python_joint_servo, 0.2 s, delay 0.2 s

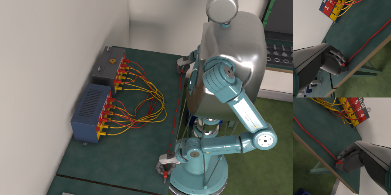R joints -50 13 5 129 -6 -40 10, 192 -322 797, 0 -21 -98, 100 2 0, 11, tips 15 32 124, 24 58 125, 7 59 125. L joints -49 13 20 124 18 -37 -9, 189 396 797, 0 21 -98, -100 0 0, 12, tips 15 -33 125, 24 -59 125, 7 -59 126. Torso joints 384. Base. Camera 181 1093 2048, 11 -67 -73, -98 -19 3
right.servo_j([-0.870, 0.228, 0.093, 2.256, -0.105, -0.698, 0.171])
right.gripper.move(0.011)
right.move_thumb(0.015, 0.032, 0.124)
right.move_index(0.024, 0.058, 0.125)
right.move_middle(0.007, 0.059, 0.125)
left.servo_j([-0.861, 0.231, 0.349, 2.166, 0.312, -0.641, -0.151])
left.gripper.move(0.012)
left.move_thumb(0.015, -0.033, 0.125)
left.move_index(0.024, -0.059, 0.125)
left.move_middle(0.007, -0.059, 0.126)
torso.move(0.384)
base.move(0.000, 0.000, 0.000)

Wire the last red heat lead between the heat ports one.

right.servo_j([-0.890, 0.262, 0.098, 2.296, -0.080, -0.716, 0.164])
right.gripper.move(0.000)
right.move_thumb(0.016, 0.046, 0.120)
right.move_index(0.023, 0.052, 0.123)
right.move_middle(0.006, 0.052, 0.122)
left.servo_j([-0.888, 0.260, 0.355, 2.200, 0.330, -0.649, -0.160])
left.gripper.move(0.000)
left.move_thumb(0.016, -0.047, 0.120)
left.move_index(0.023, -0.053, 0.123)
left.move_middle(0.006, -0.051, 0.122)
